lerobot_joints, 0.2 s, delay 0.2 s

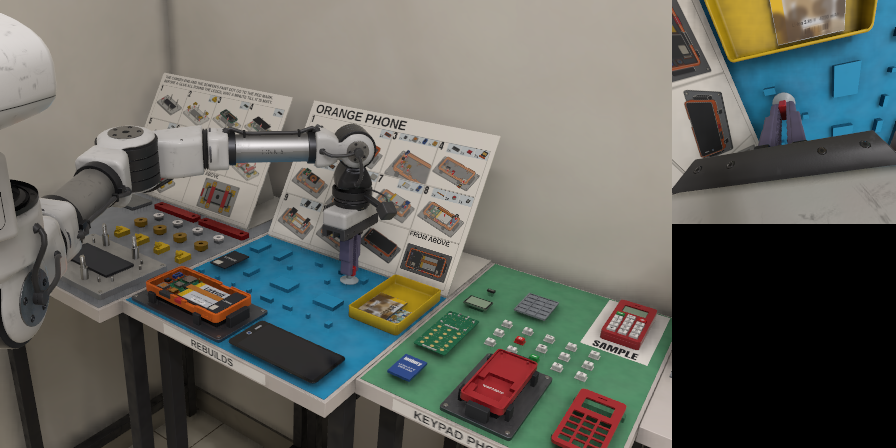R joints -34 96 91 78 -97 -90 45, 839 -57 32, -1 -2 -100, -100 -3 1, 9. Torso joints 553. Base. Camera -25 -634 550, 75 53 -39, 59 -81 3
{"j1.pos": -34.0, "j2.pos": 96.4, "j3.pos": 91.2, "j4.pos": 77.8, "j5.pos": -97.5, "j6.pos": -89.7, "j7.pos": 44.5, "grip.pos": 8, "t1.pos": 553.0, "forward.pos": 0.0, "left.pos": 0.0, "turn_left.pos": 0.0}

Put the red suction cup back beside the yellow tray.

{"j1.pos": -34.1, "j2.pos": 95.5, "j3.pos": 91.1, "j4.pos": 78.0, "j5.pos": -96.5, "j6.pos": -89.5, "j7.pos": 44.2, "grip.pos": 0, "t1.pos": 553.2, "forward.pos": 0.1, "left.pos": -0.2, "turn_left.pos": 0.0}
